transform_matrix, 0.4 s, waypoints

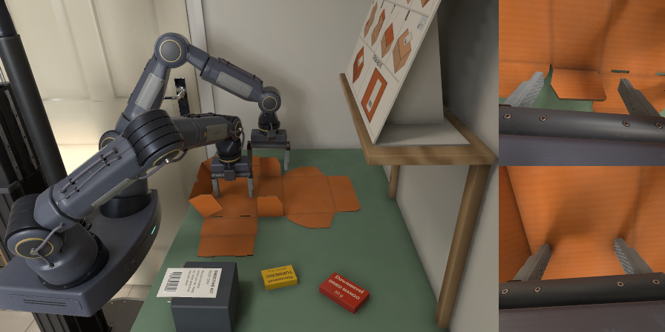R 410 167 16, -1 10 -100, 99 11 0, 90. L 500 300 41, -7 -1 -100, -99 -11 7, 106. Base. Camera 647 -762 603, -17 87 -46, 99 16 -7
right matrix: -0.105 0.994 -0.010 0.410 0.990 0.105 0.095 0.167 0.096 0.000 -0.995 0.016; gripper: 0.090
left matrix: 0.112 -0.992 -0.066 0.500 -0.994 -0.111 -0.012 0.300 0.005 0.067 -0.998 0.041; gripper: 0.106
base: 0.000 0.000 0.000

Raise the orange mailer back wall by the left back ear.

right matrix: -0.107 0.994 -0.010 0.410 0.989 0.108 0.098 0.167 0.098 0.000 -0.995 0.005
left matrix: 0.112 -0.991 -0.074 0.493 -0.994 -0.112 -0.008 0.298 0.000 0.075 -0.997 0.042
